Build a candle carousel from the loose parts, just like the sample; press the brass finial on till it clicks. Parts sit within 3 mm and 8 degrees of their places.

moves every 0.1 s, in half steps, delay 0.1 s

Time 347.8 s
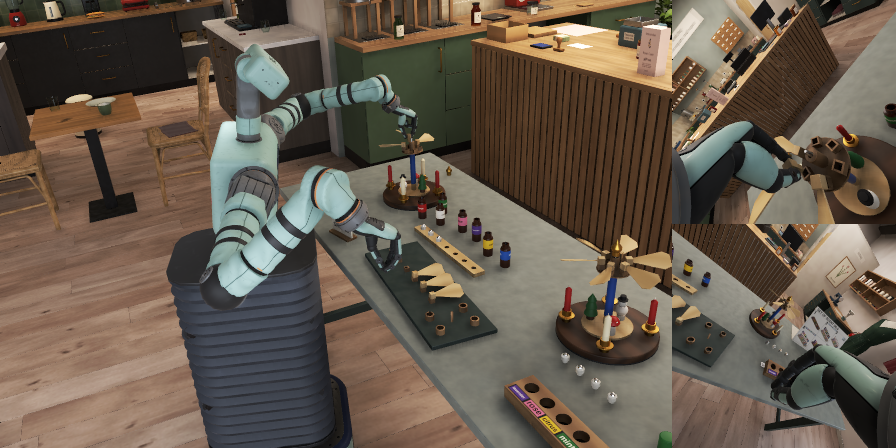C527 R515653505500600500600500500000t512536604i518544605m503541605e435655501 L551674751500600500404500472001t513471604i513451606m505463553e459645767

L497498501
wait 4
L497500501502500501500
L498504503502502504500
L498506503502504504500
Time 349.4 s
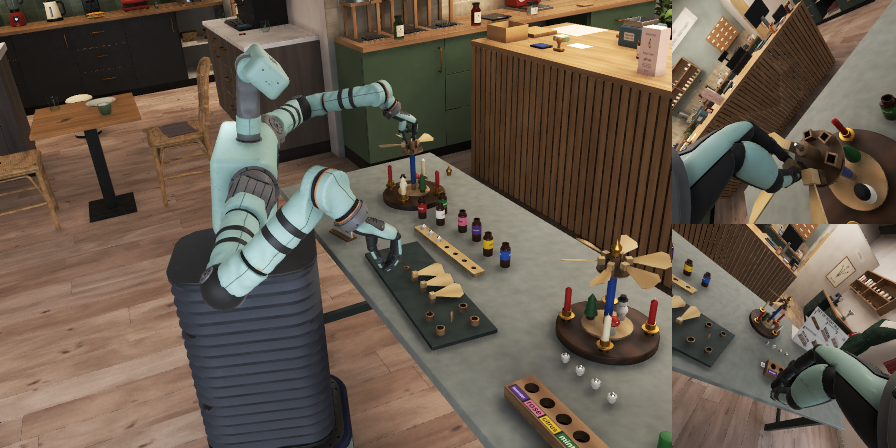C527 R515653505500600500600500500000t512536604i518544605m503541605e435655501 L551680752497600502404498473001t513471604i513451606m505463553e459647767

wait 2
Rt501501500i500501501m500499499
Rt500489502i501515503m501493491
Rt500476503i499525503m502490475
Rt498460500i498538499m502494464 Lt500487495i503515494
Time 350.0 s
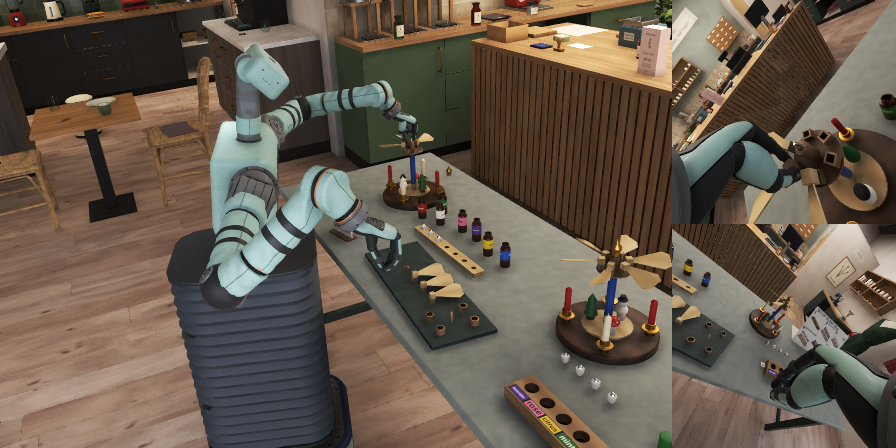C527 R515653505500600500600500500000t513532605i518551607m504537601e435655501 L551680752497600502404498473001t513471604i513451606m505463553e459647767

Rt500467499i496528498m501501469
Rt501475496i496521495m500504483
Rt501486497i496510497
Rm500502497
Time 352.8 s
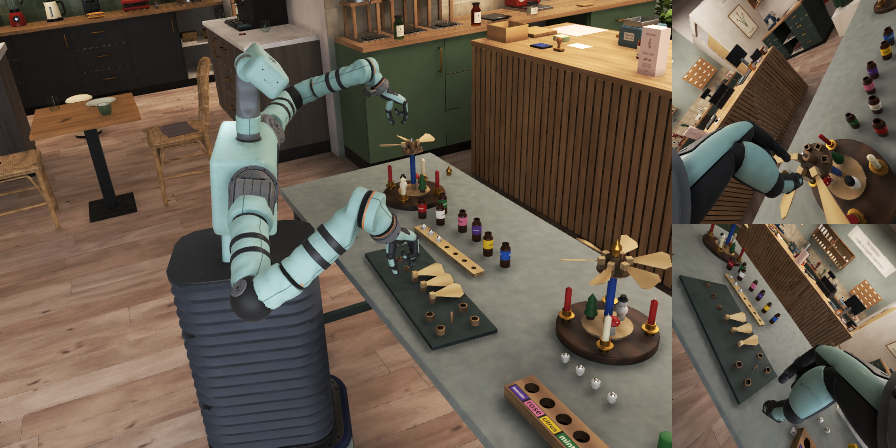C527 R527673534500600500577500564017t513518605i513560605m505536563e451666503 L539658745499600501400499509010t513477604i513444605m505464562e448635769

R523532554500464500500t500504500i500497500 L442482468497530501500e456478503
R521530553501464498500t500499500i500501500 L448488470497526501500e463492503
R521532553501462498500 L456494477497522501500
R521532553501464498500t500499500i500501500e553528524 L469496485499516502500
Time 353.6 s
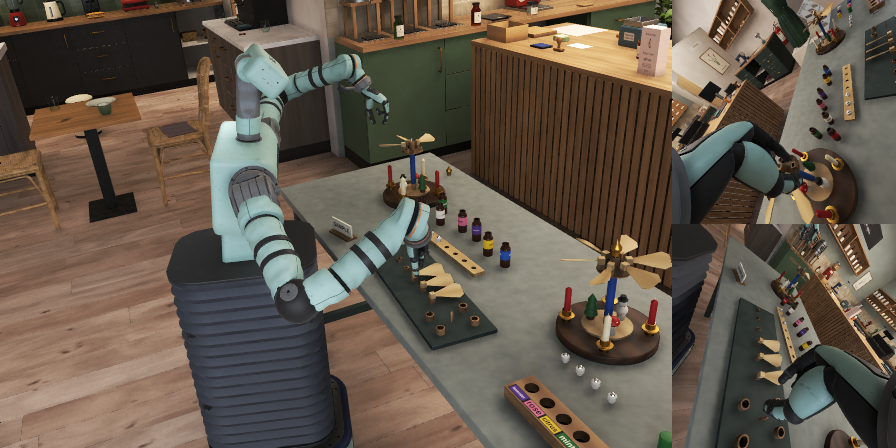C527 R537689558500600500530501595015t513520604i513559605m505537563e473675513 L526655736499600500406499535010t513477604i513444605m505464563e440634770

R519536549500462500500
R519538549500462500500
R520540548501464498500
R517544544501464498500e542530550
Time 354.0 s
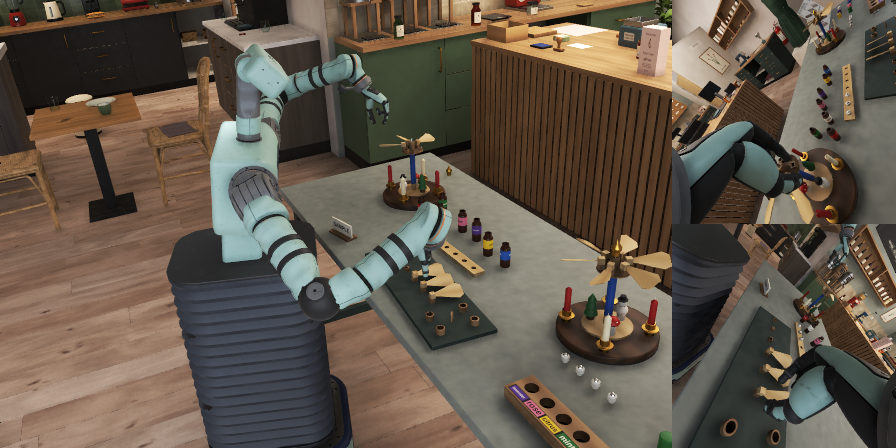C527 R542698569499600500501500600015t513520604i513559605m505536563e483680521 L526655736499600500406499535010t513477604i513444605m505464563e440634770

R515548540501464498500
R511544531500468500500
R505538518500476500500
R500524507501486498500
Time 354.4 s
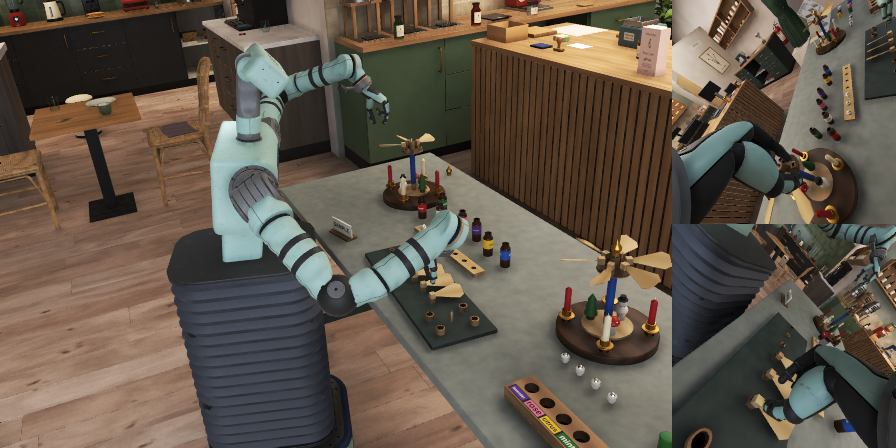C527 R546708577499600500475500597015t513520604i513559605m505536563e490684530 L526655737499600500406499535010t513477604i513444605m505464563e440634770

R499508502499494497500
R498500499498498499500
hold
R498496499
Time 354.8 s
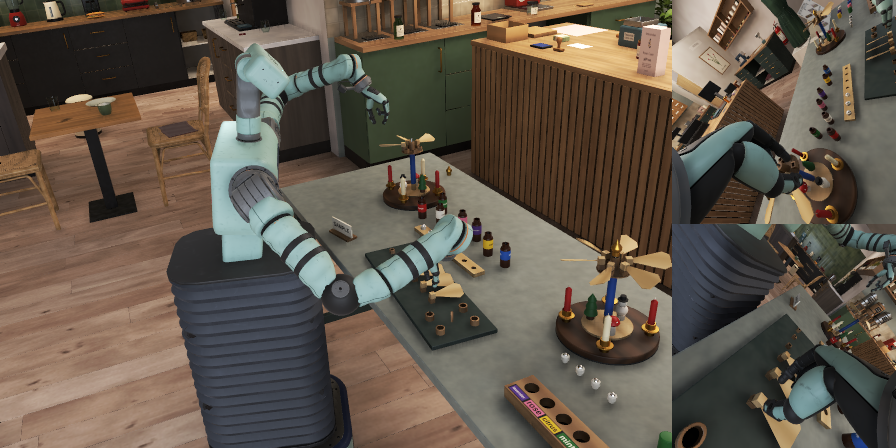C527 R546711578500600500471500596015t513520604i513559605m505536563e490685531 L526655737499600500406499535010t513477604i513444605m505464563e440634770

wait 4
R499498497
L495498497
hold
hold
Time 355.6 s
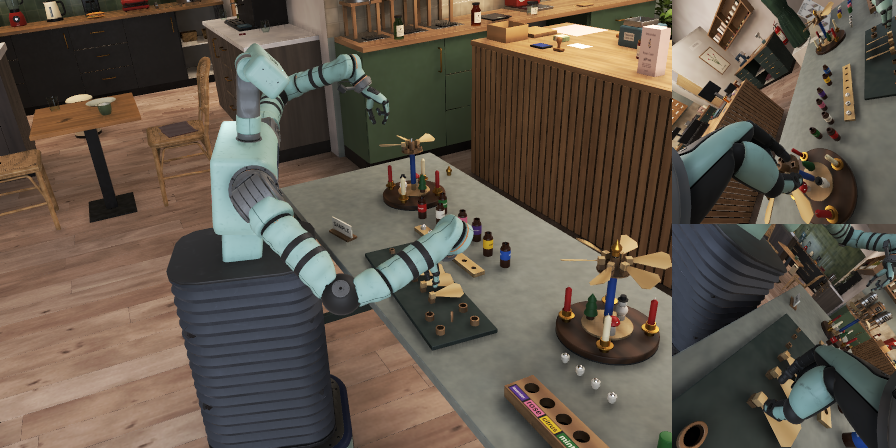C527 R546711578500600500471500596015t513520604i513559605m505536563e490685531 L526655736499600500406499535010t513477604i513444605m505464563e439634770

L496496500
hold
R498502499t500501500i500499500
R498514499t500505499i500497499m500500499
R498526499t500502500i500499500m500501500
R498534499t500502500i500499500
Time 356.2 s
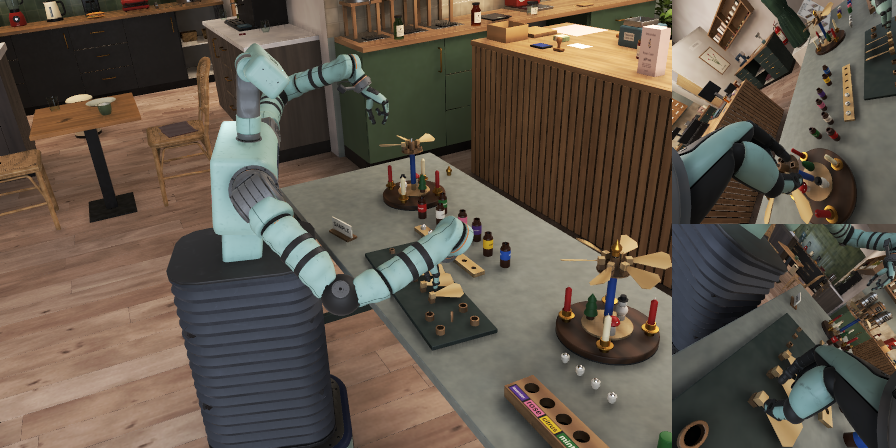C527 R546714578500600500471500596011t513523604i513557604m505536562e490687532 L526655736499600500406499535010t513477604i513444605m505464563e439634770

R498532499t500505499i500495499m500500499
R500524500t500501500i500498500m500500501
R498514499t500503500i500497500m500500499
R498504499t500498501i500502501m500500501
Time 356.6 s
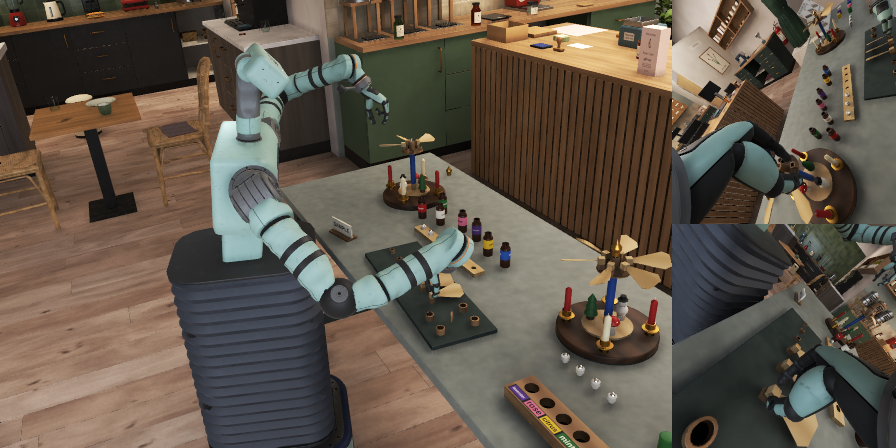C527 R546720578500600500471500596009t513525604i513555605m505537562e488689534 L526655736499600500406499535010t513477604i513444605m505464563e439634770

R498500499t500502500i500499500
Rt500498500i500501500
Rt500505500i500497500
hold
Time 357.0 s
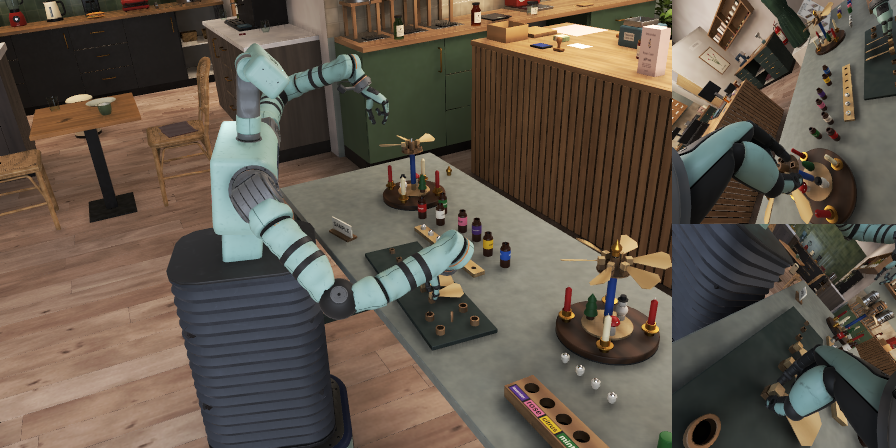C527 R546721578500600500471500596008t513525604i513555605m505537563e488690534 L526655736499600500406499535010t513477604i513444605m505464563e439634770

Rt500504500
Rt500504500i500496500
Rt500499500
Ri500496500
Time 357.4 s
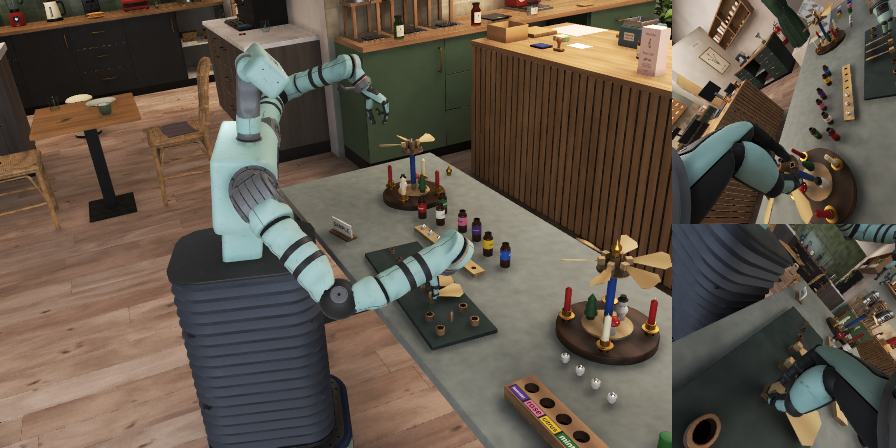C527 R546721578500600500471500596004t513528605i513552605m505537563e488690534 L526655736499600500406499535010t513477604i513444605m505464563e439634770

Rt500505499i500497499m500500499
Rt501511496i501493497m500500497
Rt501516495i502489496
Rt501514495i502489496m500500497
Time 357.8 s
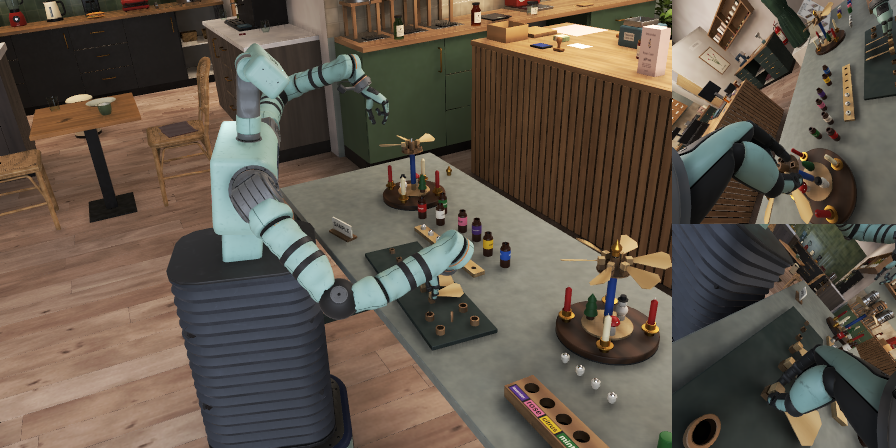C527 R546721578500600500471500596001t513530604i513551605m505537560e488690534 L526655736499600500406499535010t513477604i513444605m505464563e439634770

Rm500500497
Rt501512496i502488496
Rm500500497
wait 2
R497476501m500500498e506494499 L483496515498494499500
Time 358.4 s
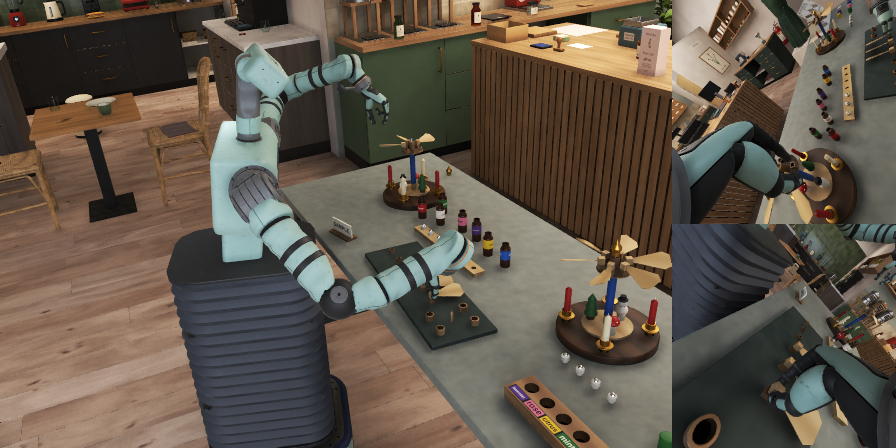C527 R546721578500600500471500596001t513530604i513551605m506537556e488690534 L526655736499600500406499535010t513477604i513444605m505464563e439634770

R498454499500502500500e508484491 L469494535498486499500
R496446495500512500500e502480482 L454494554501480498500
R496446488502524501500m500500498e492482476 L444492567503476499500
R494442480503532499500e484482469 L438492572502474501500
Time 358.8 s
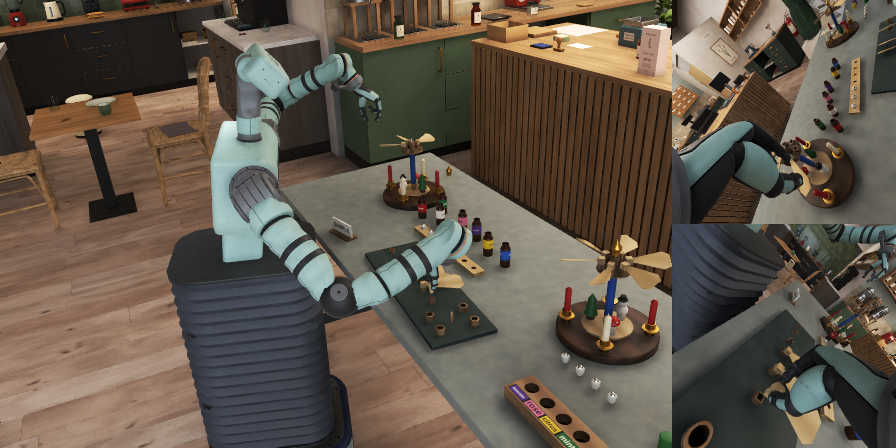C527 R546709576500600500483500599001t513530604i513551605m506537554e488686530 L515654749501600500402501520010t513477604i513444605m505464563e432645771

R493440474500536500500e479480466 L439492571502472501500
R491440473500538500500 L442492570502472501500
R492440471500538500500 L441492572502472501500
R492440471502538501500 L441492572502474501500
